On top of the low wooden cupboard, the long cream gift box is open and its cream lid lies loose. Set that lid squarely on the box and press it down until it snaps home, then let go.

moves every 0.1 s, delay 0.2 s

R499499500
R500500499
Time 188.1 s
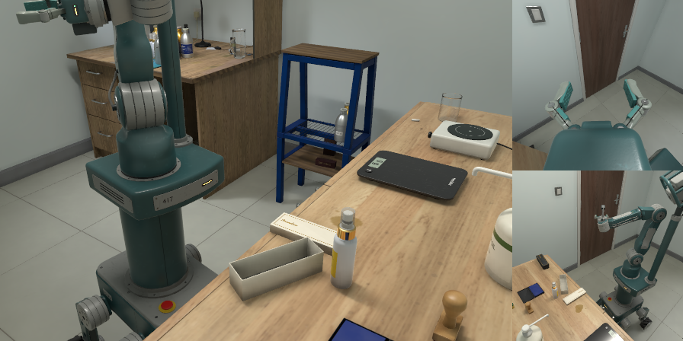C528 R409528435404507472471491595070

R501502497502499499500
R504507493505496498500
R507512489508493497500
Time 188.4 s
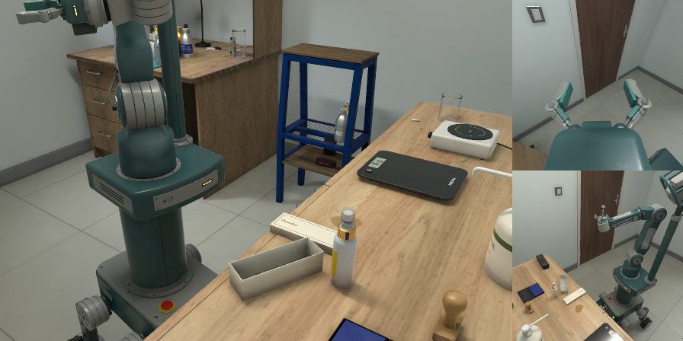C528 R409528435404507472472491595070

R511518485510491497500
R515524481513489496500
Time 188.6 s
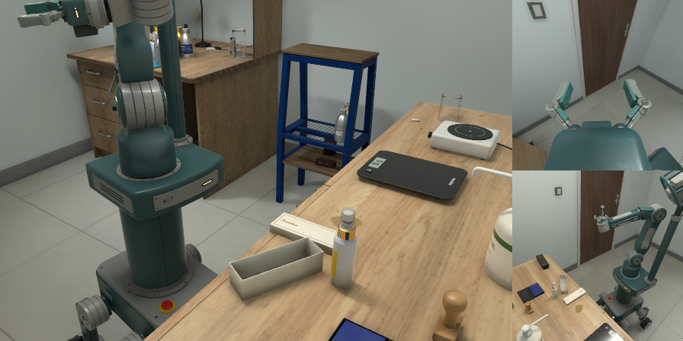C528 R410530434405509470469488594070

R519530478516486494500
R524535477518484493500
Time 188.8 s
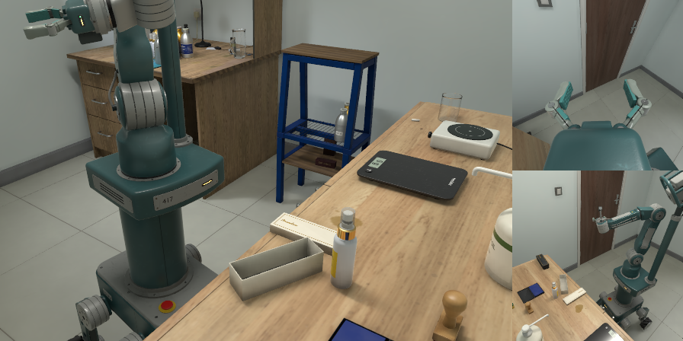C528 R412534431407514465463482591070

R529540477519481493500
R535545478521479493500
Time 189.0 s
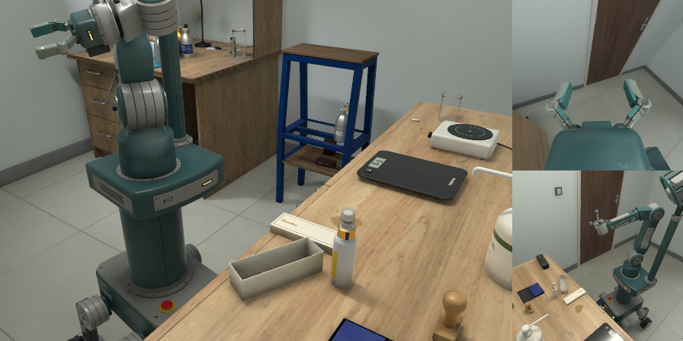C528 R417540426412522458453474584070

R540548480522477492500
R545550483521474491500
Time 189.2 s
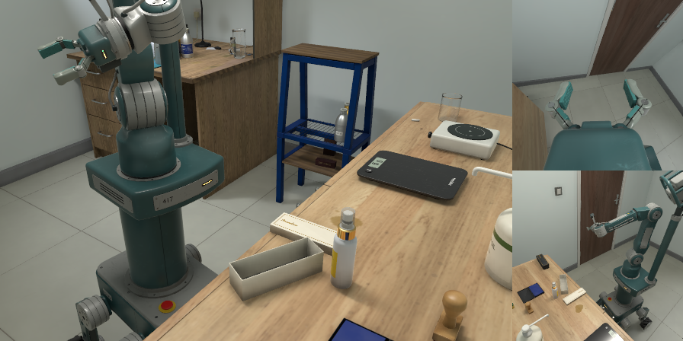C528 R423549421419532451441465573070

R550551487520472490500
R555551491520472490500
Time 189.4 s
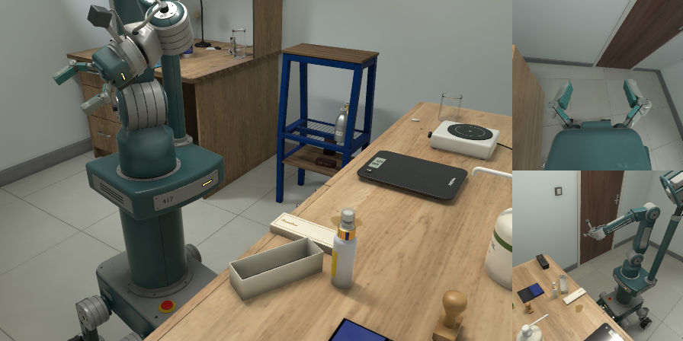C528 R431560417430545445429458556070

R558549495518471490500
R560547500516470489500
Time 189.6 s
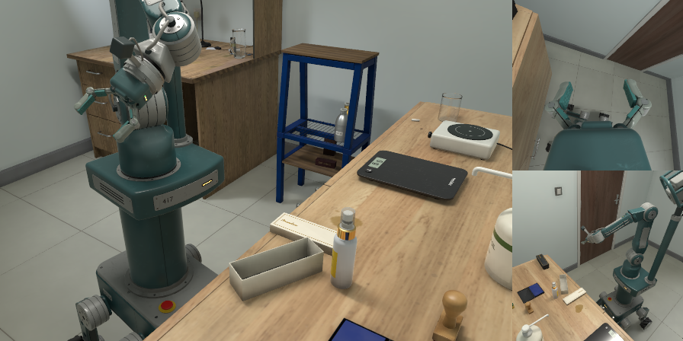C528 R442571414445558440417457534070

R562543505514470488500
R561539508511471487500
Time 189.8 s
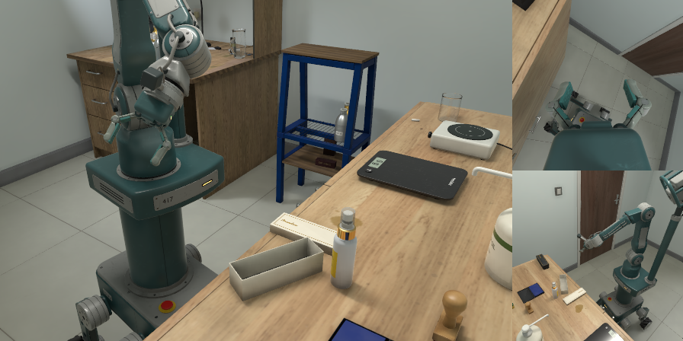C528 R454582412462569439409459510070

R560534510508472486500
R557529512506473486500
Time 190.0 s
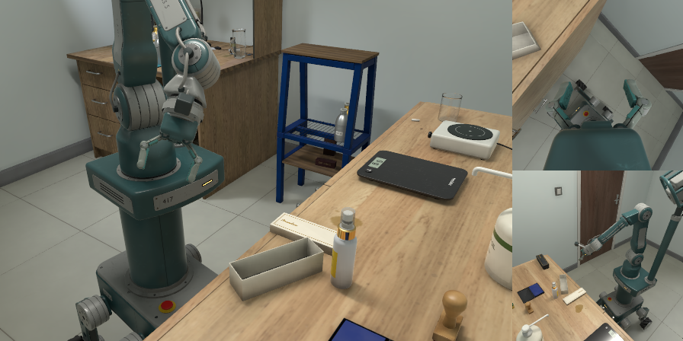C528 R468591413481578440407467486070

R554523514503475486500
R550518514501477487500
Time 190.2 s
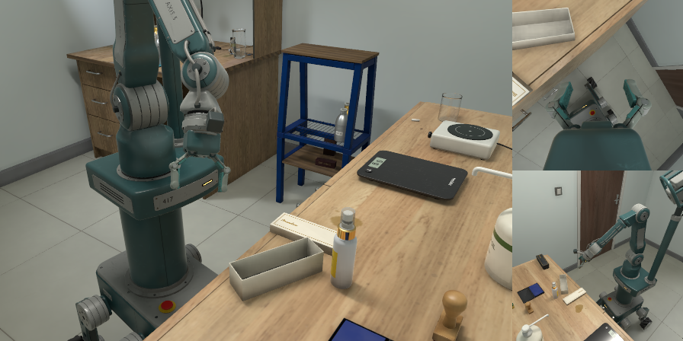C528 R481599415501583444409477466070

R546514513499480487500
R541511511497483487500
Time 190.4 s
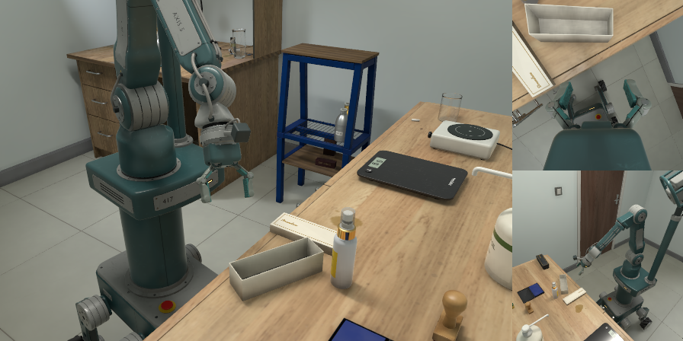C528 R492605417519583447415487449070

R536509512496485488500
R530506510495487490500
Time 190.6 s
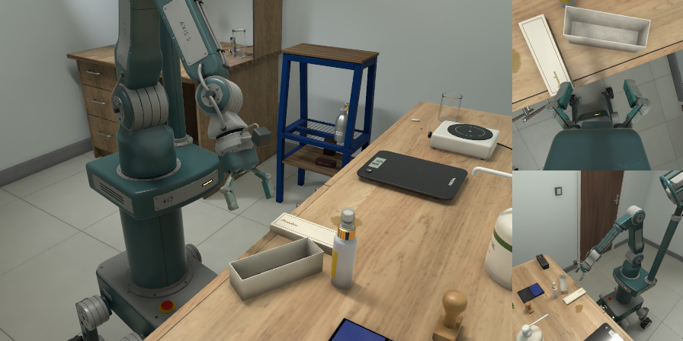C528 R503608420534580451423494437070

R525503508495489491500
R521502507495491492500
